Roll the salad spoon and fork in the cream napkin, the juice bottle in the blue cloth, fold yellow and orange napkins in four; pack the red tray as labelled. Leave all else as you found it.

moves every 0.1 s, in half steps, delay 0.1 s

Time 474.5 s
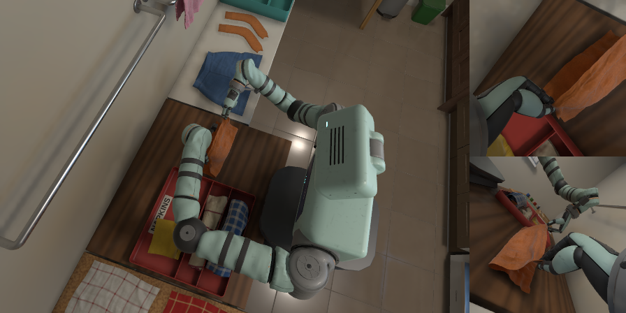C567 R506734392475590466459458419000t513534605i517540605m505537605e585736404 L489732343555581482577442475000t511463604i519461604m502461606e484680269

R485510505501498498500e476500493 L481512504497500491500
R485512505501498498500 L479514503497500491500
R484512502 L481514504499500490500
R486512503499500497500 L483516503499500490500
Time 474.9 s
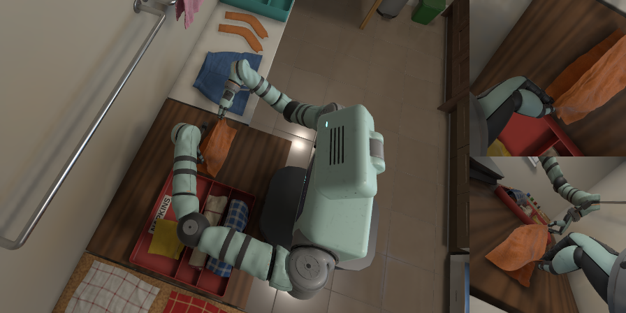C567 R502737393476591465460458419000t513534605i517540605m505537605e581736403 L484736345562576480572435477000t511463604i519461604m502461606e486683273

R491512503 L484516502498500492500
R492514502501500498500 L487516501497498493500
R493514500 L487518501497498493500
R494514501 L489520502498500492500
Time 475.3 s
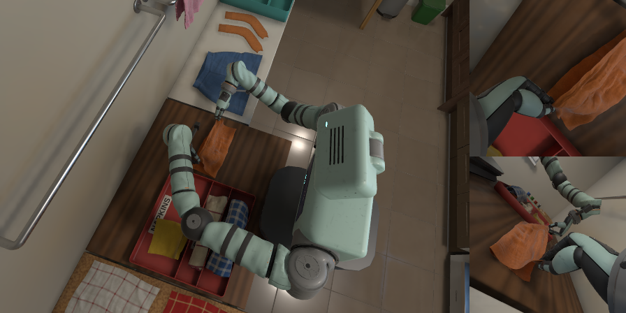C567 R500741394478591465459458419000t513534605i517540605m505537605e578736402 L481739346567571479568430478000t511463604i519461604m502461606e488686277

R494516501500500500500 L490520501498500492500
R494518501 L491520499497500493500
R497518501501498498500 L493520500499500494500
R498516499 L494520501499500494500
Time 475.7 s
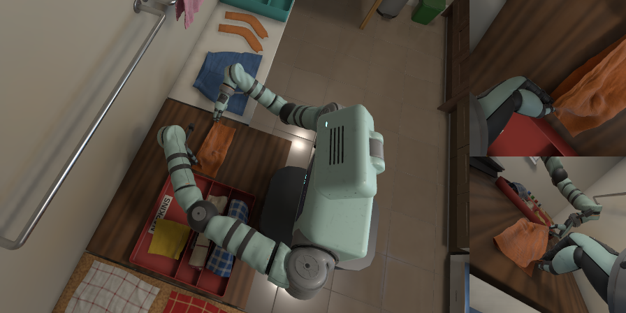C567 R498746395479591464459458419000t513534605i517540605m505537605e577736401 L478745347572566477563425480000t511463604i519461604m502461606e491689283

R499508497 L497512498
R501500498500500500500
hold
L503496495500500500500
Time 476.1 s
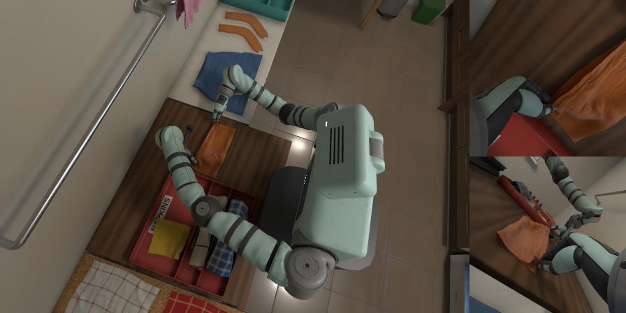C567 R498748395479591464460459418000t513534605i517540605m505537605e576736400 L477748347573564477561423480000t511463604i519461604m502461606e494690286

hold
R501494498 L502494497
R504482498 L504482498502500504500
R505468496504502501500 L506468494503500509500
R508464496 L507462493504500512500
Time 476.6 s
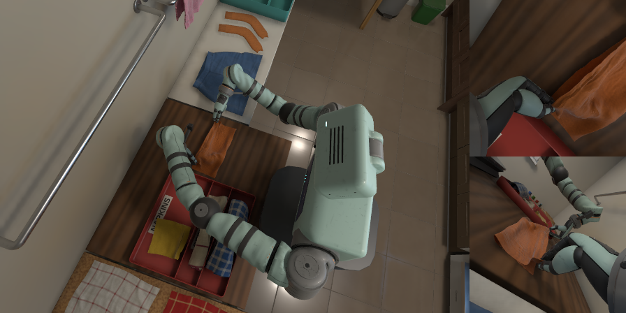C567 R498746395479591465459459418000t513534605i517540605m505537605e576736401 L478745347572566477563425479000t511463604i519461604m502461606e493689285

R509464497504500501500e498494506 L510462492505500511500
R509466497503500502500e498494506 L512466493503500509500
R511468495503500502500e503494509 L512468493503500509500
R511472495504502501500 L512470493503500509500
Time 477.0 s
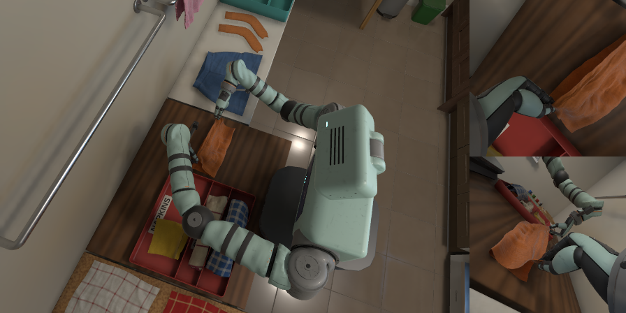C567 R499739394478592468459461417000t513534605i517540605m505537605e577735403 L479738346565573479569431477000t511463604i519461604m502461606e489686278

R513472494 L514472493503498509500
R514472493502500501500 L518472490502498511500
R516474494501500503500 L519472489504500512500
R519476493501500503500 L521474490505500511500
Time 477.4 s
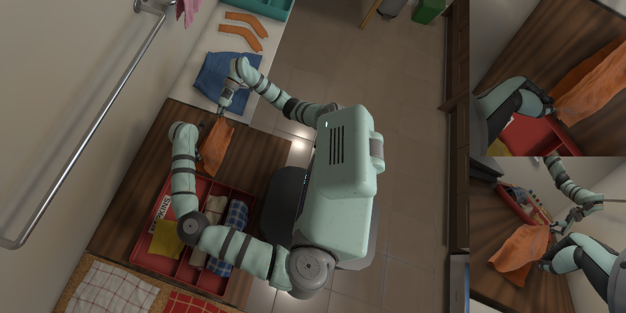C567 R502733393477593470459463417000t513534605i517540605m505537605e579734405 L483733345559579481575438476000t511463604i518461604m502461606e486682274

R523476491 L524476489505500511500
R523478491501502503500 L527476489504500512500
R524480492 L529478488504500512500
R524484492501500503500 L529484488504500512500
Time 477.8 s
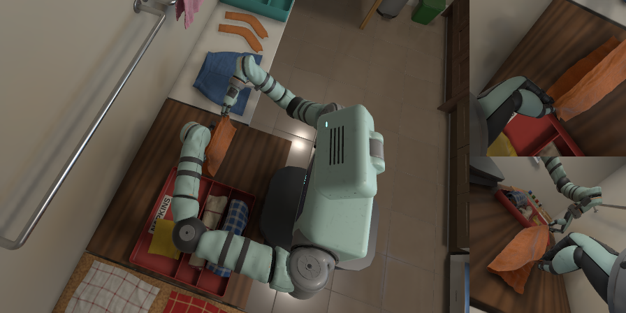C567 R506729392475592471459463417000t513534605i517540605m505537605e584733407 L487729344552584484580445474000t511463604i518461604m502461606e484678269

R523486491 L529488488502500511500
R523488491e511504498 L529488488504500512500e498496492
R523490491 L530488487504500512500
R523492491502500501500 L532490488504500512500
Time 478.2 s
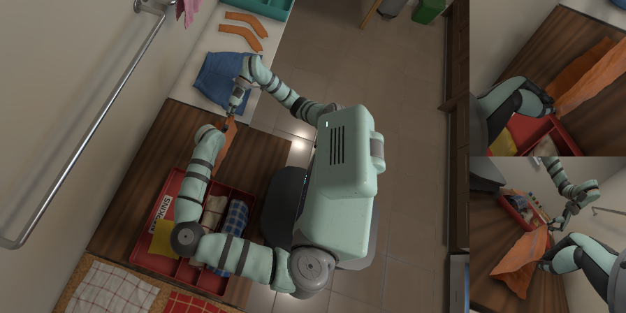C567 R511727391474592471459462417000t513534605i517540605m505537605e588734407 L494726341542590487585456473000t510463604i518461604m502461606e483675266

R524490492 L532492488504500512500
R525492490 L532494488503500509500
R524496489 L529496488503500509500
R523504491500500500500 L527502489
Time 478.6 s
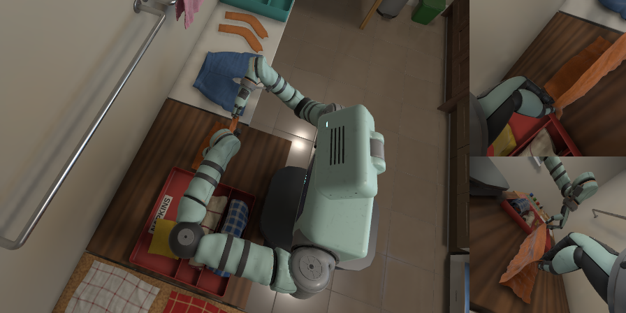C567 R517725389473592472459463417000t513534605i517540605m505537605e592734407 L501726339534593490589464471000t510463604i518461604m502461606e483672266

R524508492 L527508489
R524514492 L527514489
R523516491 L525516490
R523516491e520516477 L524516489
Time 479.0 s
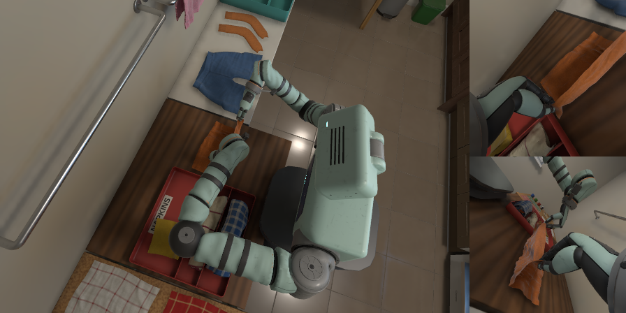C567 R522728387473592472459463417000t513534605i517540605m505537605e598736405 L506729338533594490589466471000t510463604i518461604m502461606e483671266

R523518491e518516476 L521518490
R523518491500500500500 L523518491499500497500
R522518493 L523518491499500494500e501524503
R522518493 L520520492
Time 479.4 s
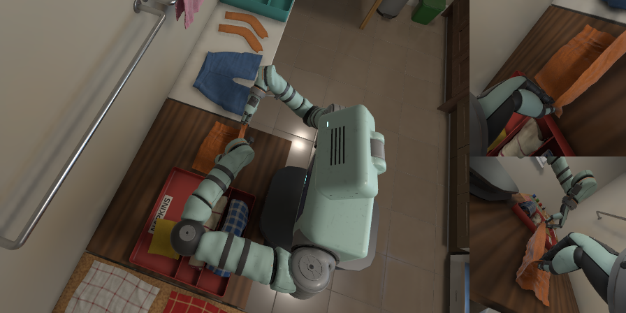C567 R526733386473592472459462417000t513534605i517540605m505537605e603739400 L511733336534593489589464471000t510463604i518461604m502461606e483674267

R519518493 L517520492499500497500
R513510494 L512510493
hold
hold
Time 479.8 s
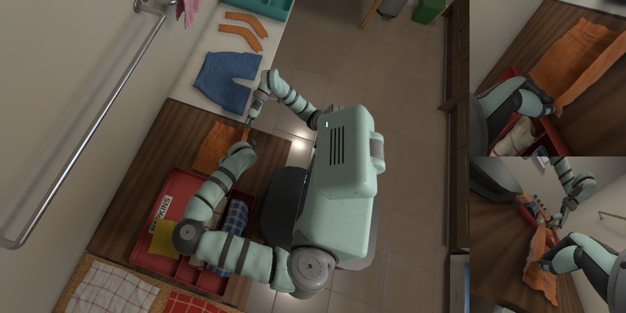C567 R530737385473592471459462417000t513534605i517540605m505537605e607741397 L514737335536593489588462471000t510463604i518461604m502461606e483677268

hold
R492496502 L490496501499500497500
R483496503 L481494504498500492500
R481498504497500501500 L475496505497500491500
R480498506 L475496505497500491500
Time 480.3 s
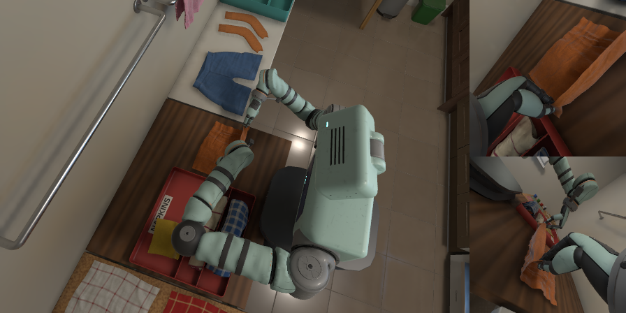C567 R528737385473592471459462417000t513534605i517540605m505537605e605741398 L512736336539591488587459472000t510463604i518461604m502461606e483678267

R481496507497500501500 L478496505498500492500
R482496505 L478498505498500492500
R483496503498500499500 L478498505498500492500
R482496505e476500501 L478498505498500492500
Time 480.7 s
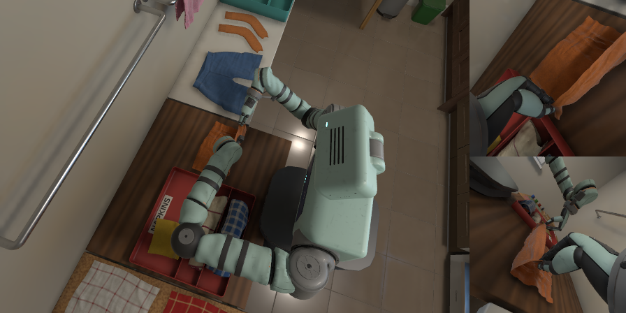C567 R523737387473591469459460418000t513534605i517540605m505537605e601740399 L506736337545588486584453473000t510463604i518461604m502461606e483679266

R482498505500500500500 L478498505498500492500
R482500505 L478500505498500492500
R483500503500500500500 L478500505498500492500
R483500503 L478502505498500492500
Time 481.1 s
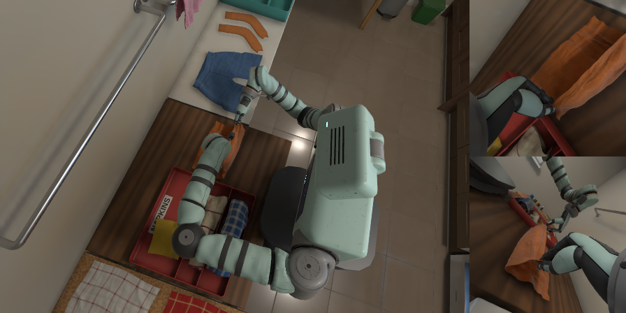C567 R519737388474591468459459418000t513534605i517540605m505537605e597740400 L501737339551584484580446474000t511463604i518461604m502461606e483681266

R482500505 L478502505497500493500
R483502503501500498500 L478502505497500493500
R483502503 L478504505498500492500
R482502505500500500500 L478504505498500492500
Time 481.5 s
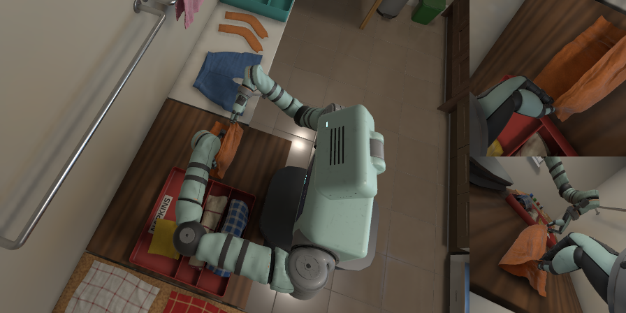C567 R515738389475591468459460418000t513534605i517540605m505537605e593739400 L496738341556581482577441475000t511463604i518461604m502461606e484683268

R482504505498498499500 L480504506497500493500
R483504503499498497500 L480506506497500493500
R485504505 L479508503498500492500
R483504503501500498500e476500496 L479508503498500492500
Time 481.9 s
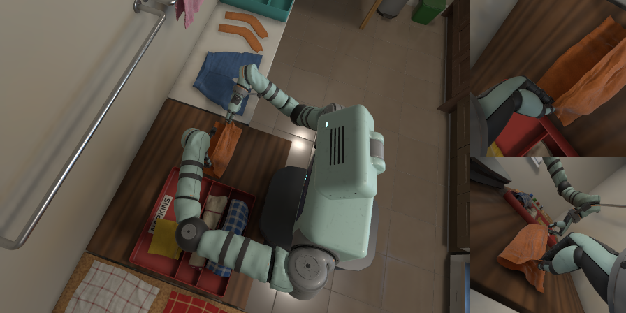C567 R510740391477591466460459418000t513534605i517540605m505537605e589738401 L491739343561576480573435476000t511463604i519461604m502461606e485684270

R483506503 L481508504498500492500
R483508503499500497500 L481508504497500493500
R485508505 L481508504497500493500
R486508503 L481510504498500492500
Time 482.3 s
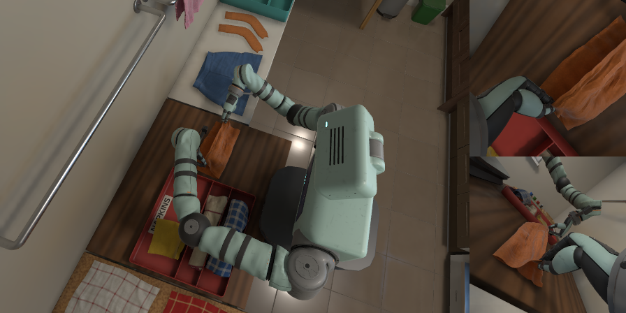C567 R507741392478592466459460418000t513534605i517540605m505537605e584738401 L487741344566572479568431477000t511463604i519461604m502461606e487687274

R486510503500498500500 L483512503500500493500
R488512504 L484512502499500494500
R488514504501500498500 L482514502497500493500
R489512502 L486514503497500493500
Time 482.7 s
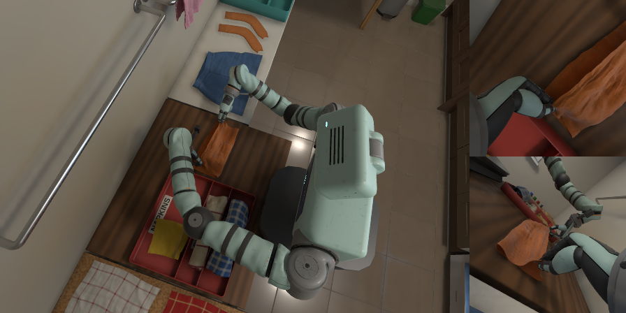C567 R503745393479591465460460418000t513534605i517540605m505537605e581738400 L482745345571567477564426479000t511463604i519461604m502461606e489689279

R494506501 L493506500
R498500499500500500500
R502496497
hold
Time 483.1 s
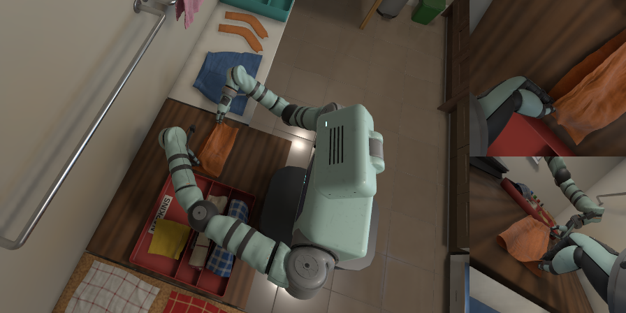C567 R501747394480592465459460418000t513534605i517540605m505537605e579738400 L480747346573564476561423480000t511463604i519461604m502461606e492690283

hold
R499498502 L499498497
R496498502
R496498499 L498498496
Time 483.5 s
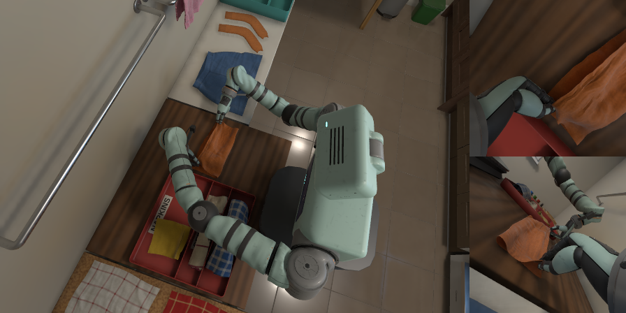C567 R501747394480592465459460418000t513534605i517540605m505537605e579738400 L480747346573564476561424480000t511463604i519461604m502461606e492690283

R497498498 L496498495
hold
hold
hold
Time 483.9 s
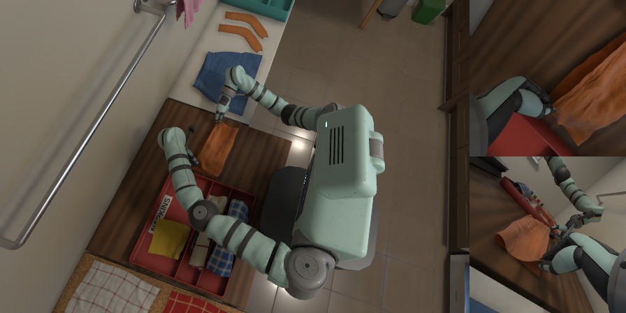C567 R500748394480592465459460418000t513534605i517540605m505537605e578737400 L479747346573564476561424480000t511463604i519461604m502461606e492690283

Rt501518492i499488494m499496497 Lt504485494i498510495m502506496
Rt500507496i500498498m499503499 Lt503496498i499500499m501498498
R500494500t499494499i501511500m499513501 L501494496t502510500i500488501m501487499
Rt499488500i501515501m499517502 Lt503517501i501483501m500483500
Rt499486501i500516500m499516501 Lt503518501i500483500m501484499
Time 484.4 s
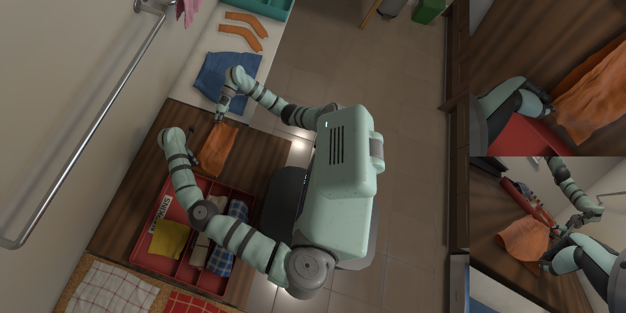C567 R500748394480592465459460418000t514534604i518543605m504540604e578737400 L479747346573565476561424480000t510464603i517457605m502457605e492690283

Ri500510500m499511500 Lt501511501i500489500m501491500
Rt500496500i499503500m500505500 Lt500504500i500496500m501497500
hold
Li500501500
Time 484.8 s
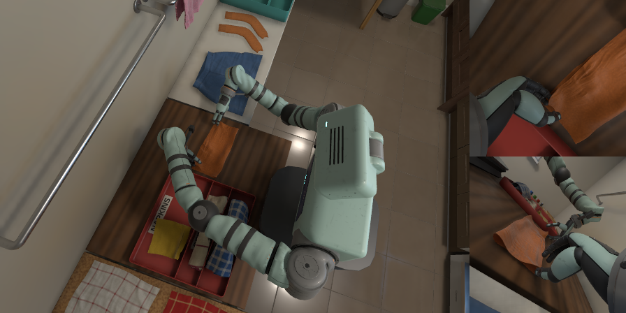C567 R500747394480592465459460418023t513521605i518558605m503557605e578737400 L479747346573565476561424480025t513480604i518441605m503442605e492690283

R502496497
hold
R503494499 L502494497
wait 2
R502494497 L501496498
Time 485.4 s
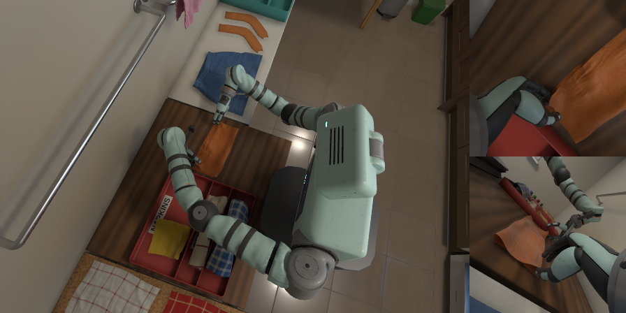C567 R500747395480592465459460418023t513522604i517557605m503557606e578737400 L479747346573565476561424480025t513480604i518442605m503442605e492689283

L499494497
R501494498
hold
L502496497
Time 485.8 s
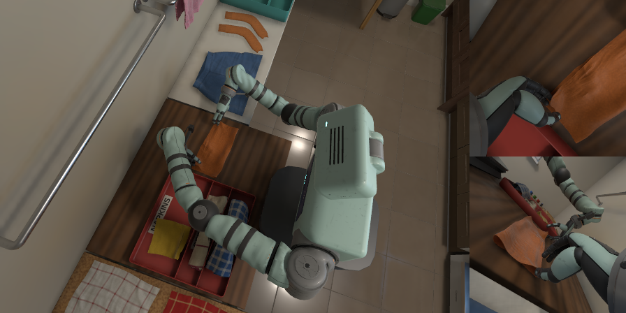C567 R500747394480592465459460418023t513522604i517557605m503557606e578737401 L479746346573564476561424480025t513480604i518442605m503442605e492689284

hold
hold
R501494510 L492492497502500504500
R500490522 L481490500503500507500
R501488524e488488511 L478488500503500509500
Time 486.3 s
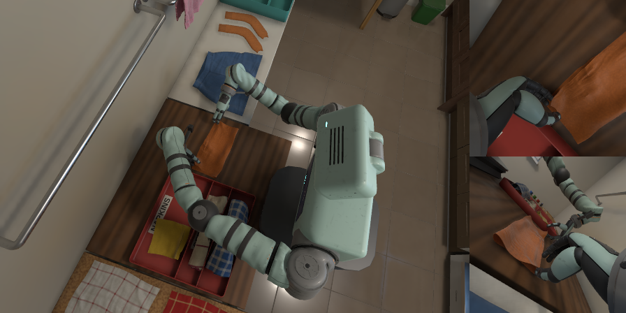C567 R500746396480592466459460418023t513522604i517557605m503557606e578736401 L477746346572566477563425479025t513480604i518442605m503442605e492689283

R502486523e489488509 L481486500504500512500
R502484516 L484486499504500512500
R503484509 L489484498506500513500
R504482508 L494482498506500516500
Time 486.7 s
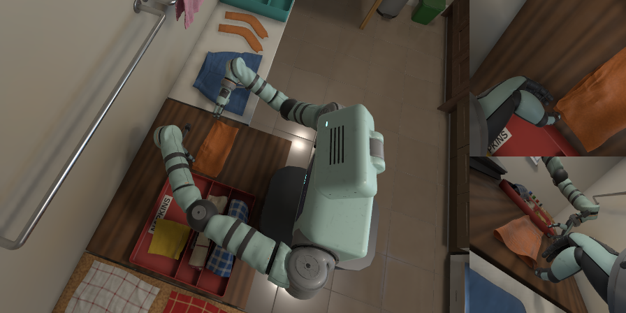C567 R500744401480592465459460418023t513522604i517557605m503557606e577734404 L473744347567572479568430478025t513480604i518442605m503442605e491687283

R506478506 L494478498505498518500
R504476505 L497474498505500518500
R504474505 L498472499507500519500
R504472505 L497470498507500519500
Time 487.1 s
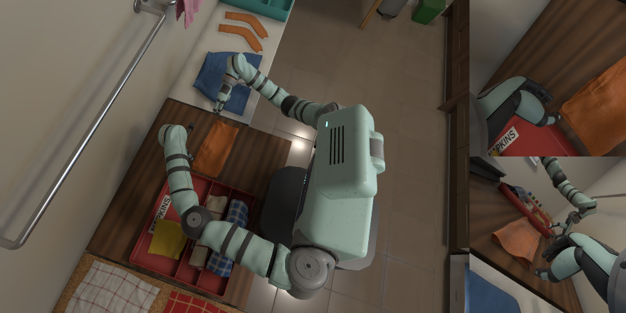C567 R501740403480592465459460418023t513522604i517557605m503557606e577732407 L470740347555582482578442475025t513480604i518442605m503442605e488684278

R503468502 L498468496506500516500
R502466501 L501466496506500516500
R500468500 L502468497505500518500
R501478498 L501478498
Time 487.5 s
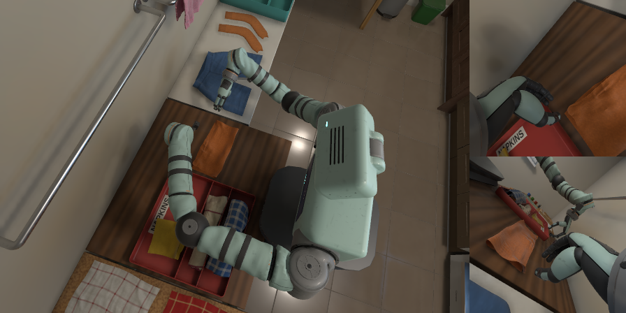C567 R501733404480592466459460418023t513522604i517557605m503557606e578729410 L469733347543589487585455472025t513480604i518442605m503442605e485680273

hold
hold
hold
L502498497502500501500
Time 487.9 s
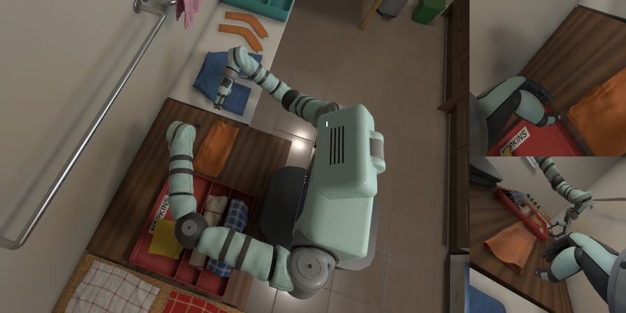C567 R501732404480592465459460418023t513522604i517557605m503557606e578727411 L469732347541590487586457472025t513480604i518442605m503442605e485678272

R502496497 L504496498502502501500t500503500i500497500m500497500
L512494503503512502500t500509500i500491500m500491500
L521494509506524506500t500509500i500491500m500490500
L525496509507530507500m500493500
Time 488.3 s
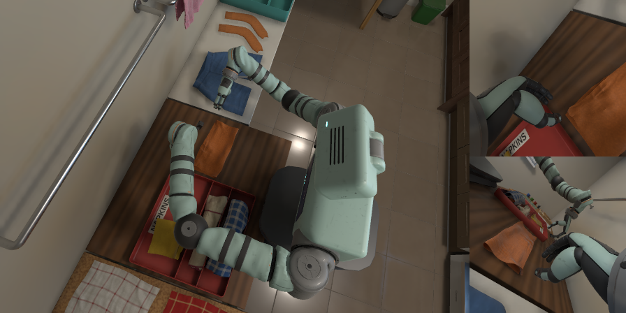C567 R501732404480592465459460418023t513522604i517557605m503557606e578727411 L471732348538591486585459466034t512484604i518437605m503437605e485679272

L525496509507530507500i500497500
L523494508507528507500
L523494508507528507500
L525496509506530506500
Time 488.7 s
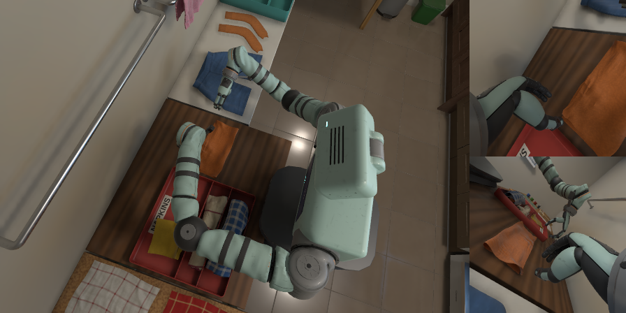C567 R501732404480592465459460418023t513522604i517557605m503557606e578727411 L476731351529594483577467445043t512489604i518433605m503432605e484681270

L525496509506530506500
L522496510507530507500
L523496508507530507500e502522497
L523496508508528506500
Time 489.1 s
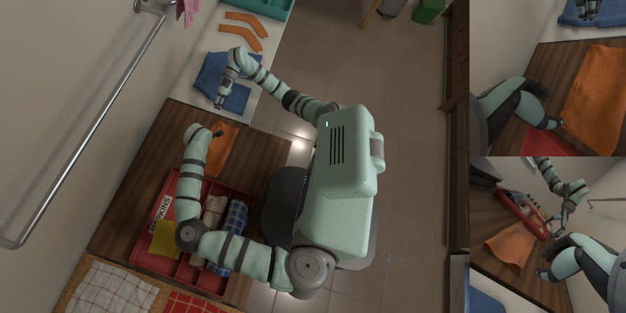C567 R501732404480592465459460418023t513522604i517557605m503557606e578727411 L480731353521596482565473429044t512489604i518433605m503432605e485683269

L523496508507528507500
L523496508506530506500
L523496508506530506500
L522498507508528506500
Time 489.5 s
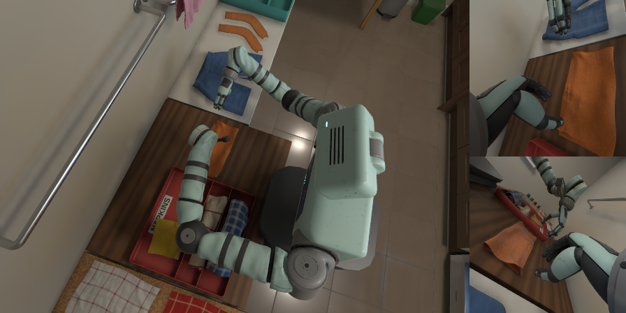C567 R501732404480592465459460418023t513522604i517557605m503557606e578728411 L485731356511598483546480413044t512489604i518433605m503432605e485687269

L523498505508530506500
L523498505508530503500
L522502507507530500500
L522506507506530499500
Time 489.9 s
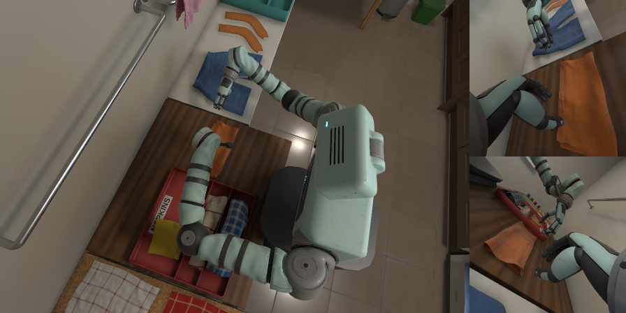C567 R501732404480592465459460418023t513522604i517557605m503557606e578728411 L489731358505599487528486405044t512489604i518433605m503432605e485690268

L522508507507530500500
L520512506507530500500
L520514506506530502500
L520516506507530500500
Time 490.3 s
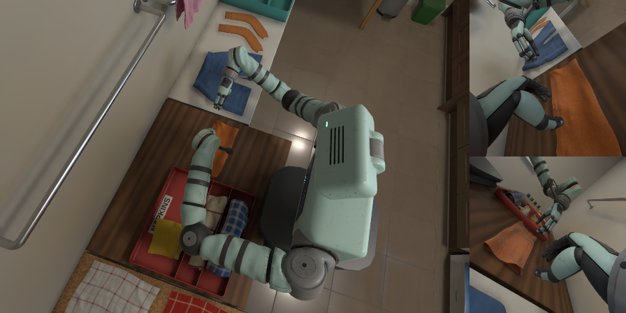C567 R501732404480592465459460418023t513522604i517557605m503557606e578728411 L494734360502600491502491400044t512489604i518433605m503432605e487695268

L521518504506530499500
L521520504506530499500
L520520506507530500500
L520520506507530500500
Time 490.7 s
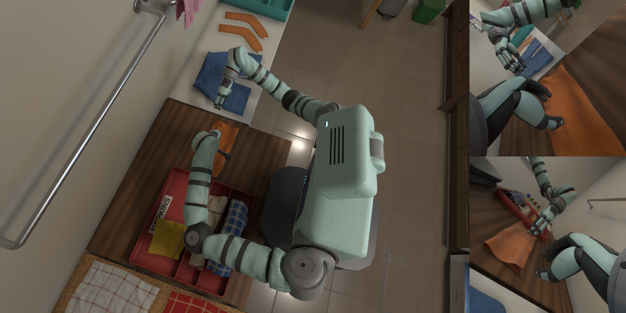C567 R501732404480592465459460418023t513522604i517557605m503557606e578728411 L498739362501600496478496402044t512489604i518433605m503432605e489700269

L517520504507528500500
L512512500504516501500
hold
hold
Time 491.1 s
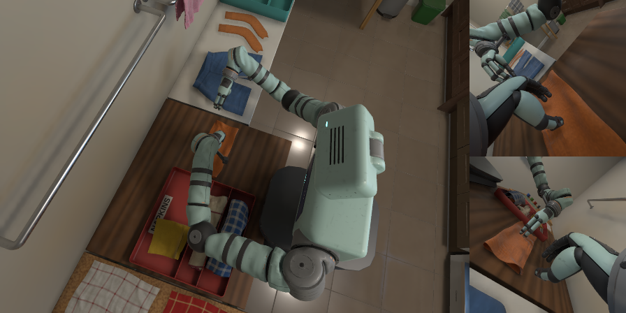C567 R501732404480592465459460418023t513522604i517557605m503557606e578728411 L501743364500600500463500407044t512489604i518433605m503432605e491704270

hold
L501496498
hold
L500496500
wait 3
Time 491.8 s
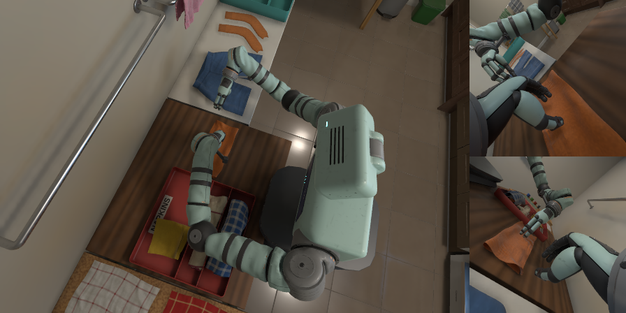C567 R501732404480592465459460418023t513522604i517557605m503557606e578728411 L501743364500600500463500407044t512489604i518433605m503432605e491704271

L502508497500502500500
L502518497
L504522498
L504522498
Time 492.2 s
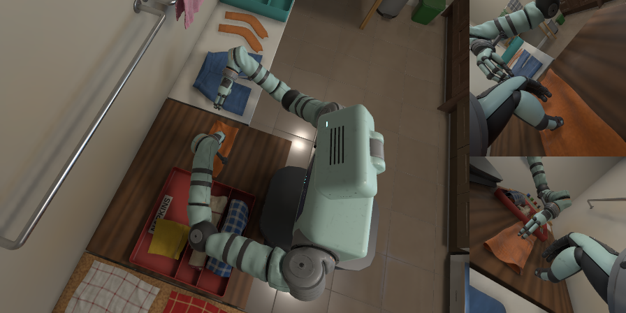C567 R501732404480592465459460418023t513522604i517557605m503557606e578728411 L501746364500600499463499407044t512489604i518433605m503432605e492705271

L504522498
L503520499
L503510499
hold
